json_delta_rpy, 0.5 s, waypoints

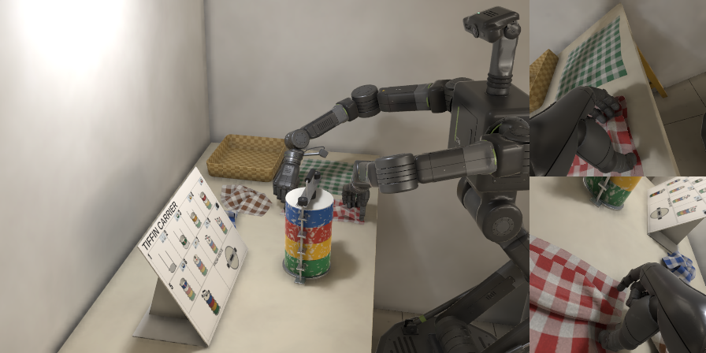R 575 -163 14, 0 0 -100, 39 92 0, 46, tips 15 3 123, 15 85 125, 6 43 74, -10 40 64, -21 39 59. L 348 -113 15, 0 0 -100, -2 100 0, 70, tips 15 -5 124, 21 -92 124, 4 -87 124, -12 -82 122, -28 -86 109. Base. Camera 709 1528 954, -3 -90 -44, -100 3 0

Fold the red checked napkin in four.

{"right": {"position": {"x": 1.3, "y": 6.1, "z": 0.2}, "rotation": {"roll": 0.3, "pitch": 0.1, "yaw": -0.5}, "grip": 0.09, "thumb": {"thumb_x": 1.0, "thumb_y": 26.7, "thumb_z": -1.6}, "index": {"index_x": 1.6, "index_y": -23.1, "index_z": -2.4}, "middle": {"middle_x": 0.0, "middle_y": 0.2, "middle_z": -3.5}, "ring": {"ring_x": 0.0, "ring_y": -0.1, "ring_z": -1.6}, "little": {"little_x": 0.9, "little_y": 0.1, "little_z": -2.6}}, "left": {"position": {"x": 1.3, "y": 6.6, "z": -0.8}, "rotation": {"roll": -0.2, "pitch": 0.3, "yaw": 0.0}, "grip": 0.35, "thumb": {"thumb_x": 1.0, "thumb_y": -25.7, "thumb_z": -1.5}, "index": {"index_x": -0.1, "index_y": 17.3, "index_z": 1.0}, "middle": {"middle_x": 0.0, "middle_y": 6.4, "middle_z": -0.1}, "ring": {"ring_x": 0.0, "ring_y": 0.8, "ring_z": -0.3}, "little": {"little_x": 0.0, "little_y": 2.8, "little_z": -0.2}}, "base": {"forward": 0.5, "left": 0.2, "turn_left": 0.0}}
